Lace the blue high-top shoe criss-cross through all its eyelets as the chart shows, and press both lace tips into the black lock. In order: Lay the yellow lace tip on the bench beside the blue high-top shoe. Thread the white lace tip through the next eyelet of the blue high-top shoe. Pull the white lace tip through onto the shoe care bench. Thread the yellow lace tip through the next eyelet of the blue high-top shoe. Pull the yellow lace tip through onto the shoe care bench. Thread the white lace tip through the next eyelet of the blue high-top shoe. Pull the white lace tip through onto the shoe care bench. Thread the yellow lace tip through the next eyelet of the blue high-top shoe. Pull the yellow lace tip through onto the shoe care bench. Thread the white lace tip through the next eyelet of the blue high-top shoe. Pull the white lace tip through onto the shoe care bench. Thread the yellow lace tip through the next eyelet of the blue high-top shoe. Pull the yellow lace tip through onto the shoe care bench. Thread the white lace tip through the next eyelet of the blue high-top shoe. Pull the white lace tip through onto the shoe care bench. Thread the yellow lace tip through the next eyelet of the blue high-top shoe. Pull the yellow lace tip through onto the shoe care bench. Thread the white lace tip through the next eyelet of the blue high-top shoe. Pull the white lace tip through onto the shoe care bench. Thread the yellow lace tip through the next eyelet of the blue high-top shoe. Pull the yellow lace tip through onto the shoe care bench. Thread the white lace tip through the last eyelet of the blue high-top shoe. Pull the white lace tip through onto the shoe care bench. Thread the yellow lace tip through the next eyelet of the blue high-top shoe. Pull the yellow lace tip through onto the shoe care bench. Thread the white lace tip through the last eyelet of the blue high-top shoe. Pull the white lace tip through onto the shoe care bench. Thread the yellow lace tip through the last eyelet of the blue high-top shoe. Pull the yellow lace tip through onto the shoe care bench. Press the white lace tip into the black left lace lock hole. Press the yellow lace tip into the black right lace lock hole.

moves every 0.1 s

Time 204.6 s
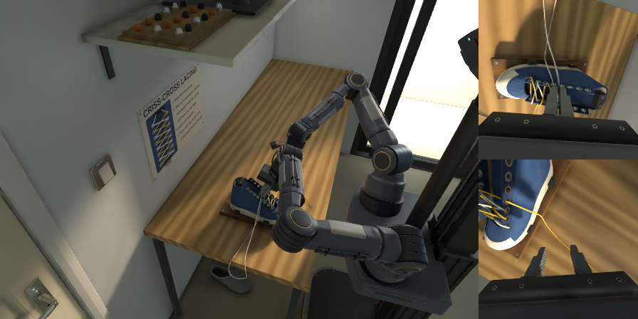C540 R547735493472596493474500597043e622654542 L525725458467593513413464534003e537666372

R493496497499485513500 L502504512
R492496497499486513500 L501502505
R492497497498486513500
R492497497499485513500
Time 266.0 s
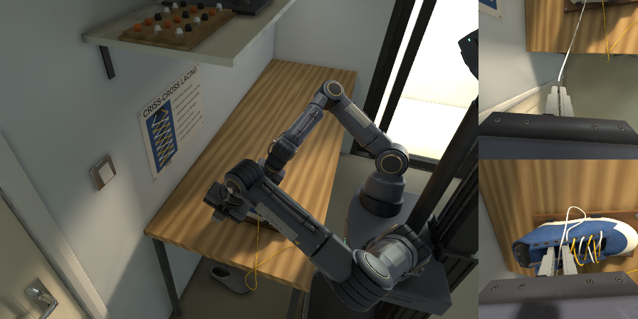C540 R522727468466593513587536467013e590651519 L485675386467592522584539463002e563648328

L482462456483492504500e500480521
L482462455484492506500e501483518
L482463455486493509500e504486512
L482464453487495513500e508488504
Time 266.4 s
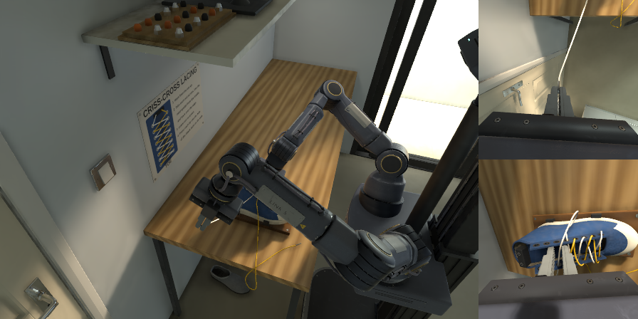C540 R522727468466593513587536467013e590651519 L477660368457590499584540464002e564641334

L482465454489497515500e512491497
R502498500 L482466454491498517500e513493493
R503496500 L482466455492498517500
R505492499 L484468458493499515500
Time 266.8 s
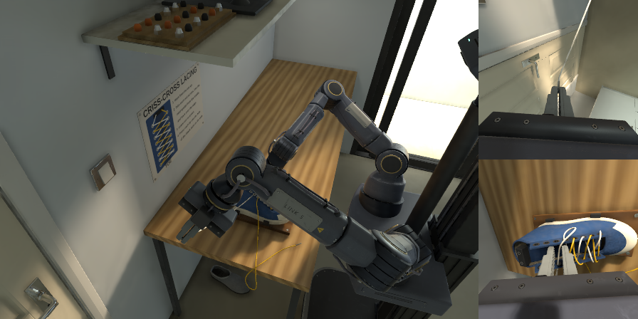C540 R523726468466593513587536467013e591651519 L469646349438578487575553461002e569637332

R508488498 L485471463494499511500
R510486497e505494501 L488477470496499506500
R511485497e506494501 L490481476
R509487498e505495501 L493486483500500501500
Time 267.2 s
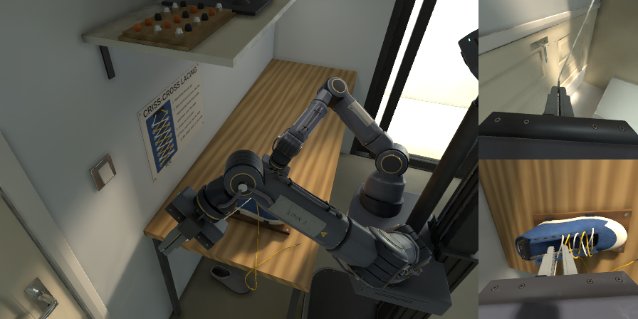C540 R526720467466593513587536467013e593648519 L464637337433572484571557459002e569637334

R507490499 L496491489500500501500
R504494499 L499494494
hold
L501499500
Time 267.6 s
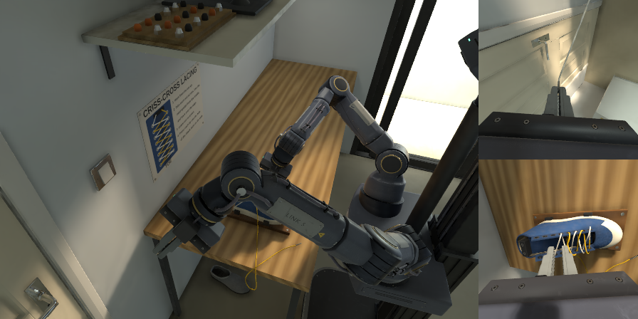C540 R527718466466593513587536467013e594647519 L463636335433572483571557459002e566637336

hold
hold
hold
hold
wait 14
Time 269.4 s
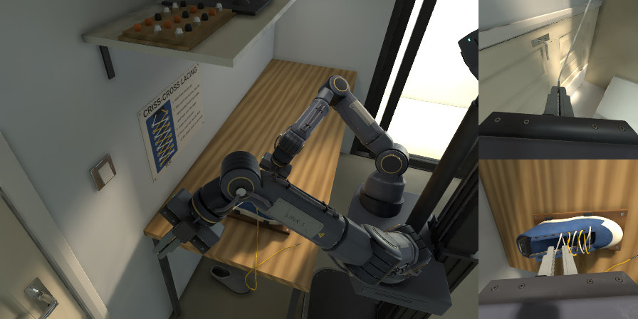C540 R527719466466593513587536467013e594647519 L462636335433572483571557459002e566637335

R502499502500498500500 L503498505501499500500
R503499503500496499500 L505498512503498499500
R504498505501492499500 L508497523505497499500
R505497507502488498500 L511497532508495498500
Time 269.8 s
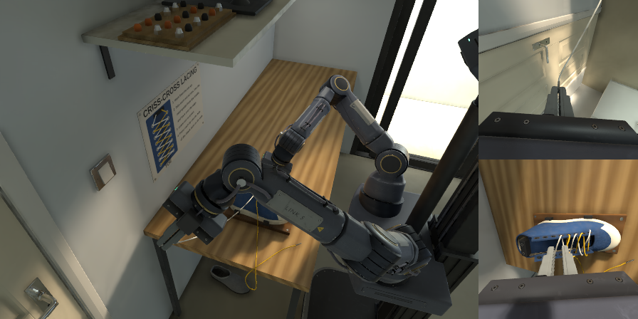C540 R528718467467594511590535474013e595647520 L464635341434574485573558464002e566636337

R506496509502484497500 L515498542511493497500e496497510
R506496510502482496500 L517498551513492496500e494497513
R506496511502481496500 L518498556514491496500e493496516
R506496510502481496500 L518497555514491496500e494496519
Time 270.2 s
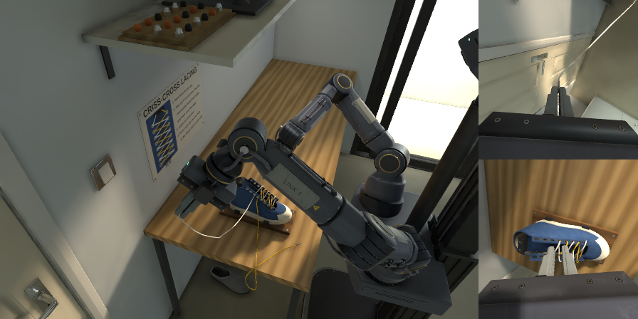C540 R530717471470595506595531499013e599647525 L471635361439579491579559484002e565634341

R507496510502481496500 L519497557515491496500e493496520
R507496510503481496500 L519496558515491496500e492497521
R507496511503481497500 L519496559515491496500e491497522
R506496510502481497500 L519497558515491496500e492498523
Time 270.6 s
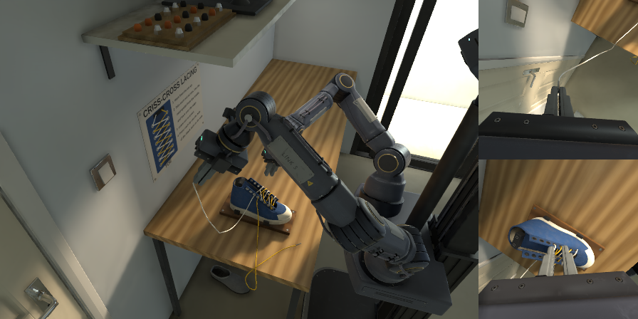C540 R532715475473596501593525526013e603649529 L478633385445583501583555507002e563633350

R507496510502481496500 L518497556515491496500e492499524
R507496510502481496500 L518497557516491495500e492499525
R507496510503481496500 L518497557515491496500e492499526
R507496511503481496500 L518498557515491496500e493500526
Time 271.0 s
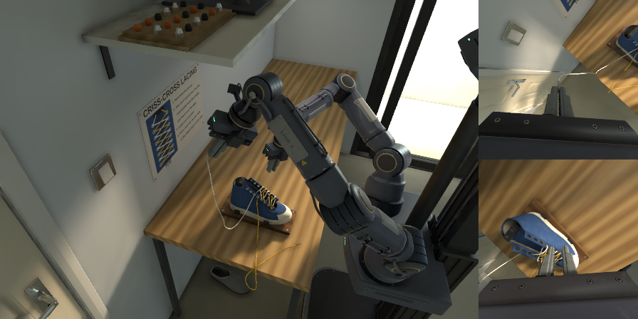C540 R535714480479598498584519551013e605651532 L485633408449585511584546529002e560632359

R507496510502481496500 L514502553514490496500e492502524
R507496511502481496500 L510508550514489496500e491504522
R506496510503481497500 L504518542512489496500
R507496510503481497500 L498527536511488495500
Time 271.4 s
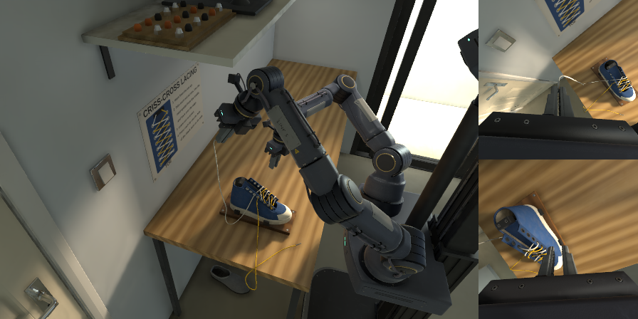C540 R537713484485599496568513572013e607653535 L488638428452586519580534549002e557634367

R507495510503481496500e500507504 L491536530510487494500
R506496510502482496500 L487543526509486494500
R506496511502481496500 L484549524508485494500
R507496511503481496500 L484549523508485494500e482522510
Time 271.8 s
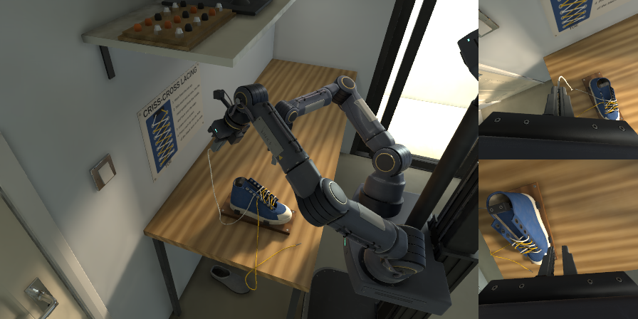C540 R540711489492600496546507588013e608655536 L482656439456587520570520568002e551640371

R507496510503481496500 L485548523508485494500e482524512
R507496509503482496500 L484549523507485495500e484524514
R506497510502482497500 L484549523507486495500e485525517
R505497510502482499529 L484549523508486494500e486526519
